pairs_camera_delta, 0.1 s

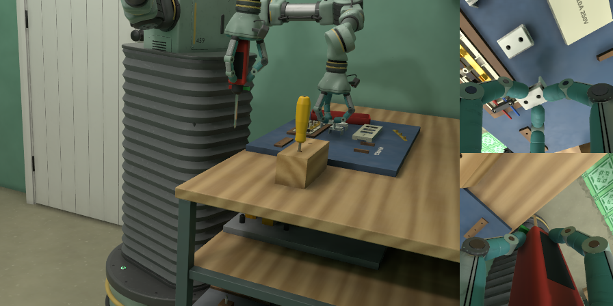R 23 -187 1266, -12 96 27, -99 -14 5, 37, tips 0 -23 144, 25 12 146, -27 11 146. L 297 -91 1542, -6 96 28, 91 17 -39, 23, tips 0 18 131, 18 -9 133, -19 -8 133. Base. Camera 1180, 6 -96 -27

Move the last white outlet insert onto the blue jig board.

R: position x=+0 y=-1 z=+0 grip=-15 thumb thumb_x=+0 thumb_y=+24 thumb_z=-13 index index_x=-36 index_y=-17 index_z=-24 middle middle_x=+39 middle_y=-18 middle_z=-25 | L: position x=+6 y=+17 z=-7 rotation rx=-0.3 ry=+0.0 rz=-0.2 grip=-15 thumb thumb_x=+0 thumb_y=-1 thumb_z=+0 index index_x=-11 index_y=+2 index_z=-6 middle middle_x=+11 middle_y=+1 middle_z=-6
